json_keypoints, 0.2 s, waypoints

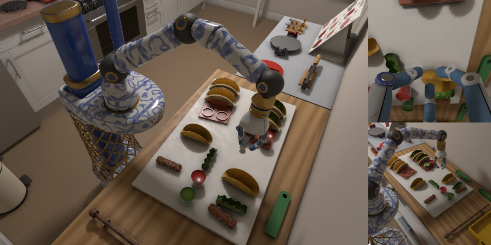R 628 22 121, 0 -15 -99, 86 -50 7, 26, tips 0 -21 146, 18 10 146, -18 11 146. Base. Camera 715 -507 785, -36 56 -74, 84 55 1
{"arm": {"points": [628.3, 39.8, 239.5, 607.9, 33.2, 119.2, 647.6, 10.3, 122.5], "thumb": [0.0, -21.1, 146.4], "index": [18.1, 10.4, 146.4], "middle": [-18.0, 10.6, 146.3]}, "base": [0.0, 0.0, 0.000]}

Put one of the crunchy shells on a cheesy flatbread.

{"arm": {"points": [656.4, -1.8, 236.4, 635.9, -6.3, 116.0, 675.3, -30.5, 119.1], "thumb": [0.0, -21.2, 146.4], "index": [17.8, 10.3, 146.1], "middle": [-18.0, 10.4, 146.3]}, "base": [-0.1, 0.1, 0.000]}
